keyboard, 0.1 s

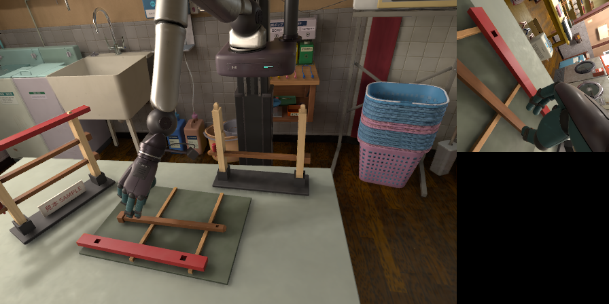R -281 517 541, -37 93 8, -20 0 -98, 28, tips 15 25 124, 24 68 126, 6 68 125, -10 40 66, -21 39 60. Base. Camera 590, -4 55 83, 100 8 0

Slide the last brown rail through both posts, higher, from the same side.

> f1 w1 x1
